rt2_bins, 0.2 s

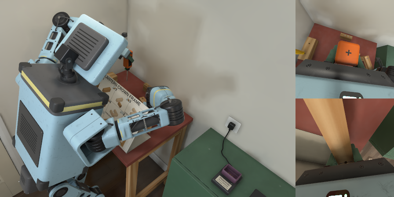R 466 -148 84, -12 -7 -99, 53 -85 0, 38. L 527 136 365, 63 4 -77, 7 -100 1, 42. Base. Camera -239 -782 1072, 55 52 -65, 73 -67 8

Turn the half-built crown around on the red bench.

0 132 121 128 128 129 157 191 128 128 128 128 128 128 181 128 128 128
